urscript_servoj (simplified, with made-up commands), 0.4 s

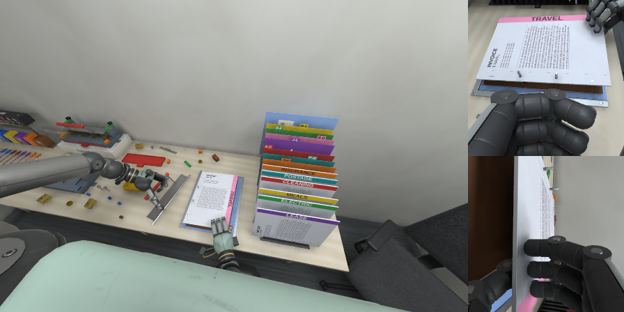R joints -16 8 -66 88 41 8 0, 346 127 75, 88 44 -20, 17 11 98, 0, tips 0 -26 143, 23 -11 129, 0 -11 128, -23 -11 127. L joints 61 82 -98 93 -32 41 107, 420 365 153, 14 -76 -64, -99 -7 -13, 55, tips 0 95 133, 23 22 98, 0 22 98, -23 22 98. Torso joints 855. Base. Head 10 50. Camera 128 17 798, 63 11 -77, 17 -98 0
right: servoj([-0.2796, 0.1406, -1.1538, 1.5399, 0.7148, 0.1322, 0.0048])
right: rq_move(255)
right: set_thumb([0.000, -0.026, 0.143])
right: set_index([0.023, -0.011, 0.129])
right: set_middle([0.000, -0.011, 0.128])
right: set_ring([-0.023, -0.011, 0.127])
left: servoj([1.0586, 1.4290, -1.7138, 1.6264, -0.5661, 0.7127, 1.8654])
left: rq_move(143)
left: set_thumb([0.000, 0.095, 0.133])
left: set_index([0.023, 0.022, 0.098])
left: set_middle([0.000, 0.022, 0.098])
left: set_ring([-0.023, 0.022, 0.098])
set_torso([0.855])
set_base([0.000, 0.000, 0.0000])
set_head([0.1758, 0.8723])

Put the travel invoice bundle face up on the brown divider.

right: servoj([-0.2755, 0.1277, -1.1386, 1.4935, 0.6995, 0.1353, 0.0351])
right: rq_move(254)
right: set_thumb([0.000, 0.006, 0.127])
right: set_index([0.023, -0.018, 0.125])
right: set_middle([0.000, -0.019, 0.122])
right: set_ring([-0.023, -0.020, 0.118])
left: rq_move(144)
left: set_thumb([0.000, 0.094, 0.134])
